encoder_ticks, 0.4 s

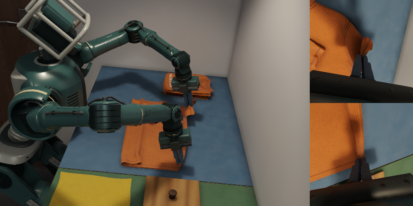R joints 118 29 -126 95 -81 60 -30, 539 -151 838, 27 -1 -96, 96 0 27, 4. L joints 111 34 -109 86 94 -75 -52, 574 179 891, 29 3 -96, 93 -24 27, 4. Torso joints 247. Base. Camera 445 -1215 1708, -1 86 -51, 100 6 8
3389,2380,616,3132,1129,2733,1711,4,3315,2429,804,3027,3118,1195,1451,4,247,0,0,2048

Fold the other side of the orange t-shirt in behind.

3402,2442,627,3308,904,2718,1916,3,3383,2534,780,3306,3004,1215,1808,2,247,0,0,2048
